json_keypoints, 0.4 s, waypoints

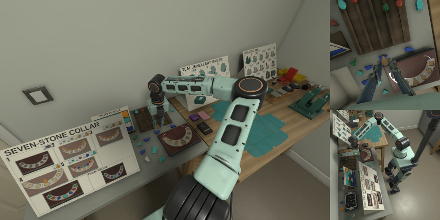R 485 -130 931, 2 1 -100, -11 -99 -1, 22. Base. Head -29 43. Camera -7 95 1557, 64 -35 -68, -48 -88 0
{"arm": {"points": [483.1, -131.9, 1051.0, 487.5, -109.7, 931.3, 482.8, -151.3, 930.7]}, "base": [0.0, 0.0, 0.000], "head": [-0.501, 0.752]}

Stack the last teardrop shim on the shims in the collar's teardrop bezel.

{"arm": {"points": [397.3, -186.9, 1051.0, 400.3, -165.2, 931.3, 395.9, -205.7, 930.8]}, "base": [-0.5, 0.0, 0.000]}
